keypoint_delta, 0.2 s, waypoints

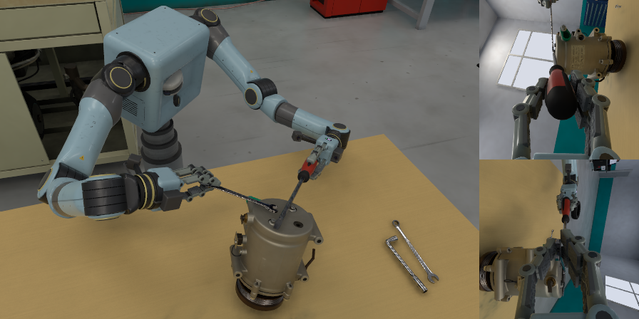R -54 571 586, 72 40 56, 32 -92 24, 5. L 183 665 740, -50 -22 -84, -15 97 -17, 30. Camera 824, 1 65 76, 100 -1 0

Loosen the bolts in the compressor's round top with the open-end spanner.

R499507498502495502498504499 L499502500506468505497524496
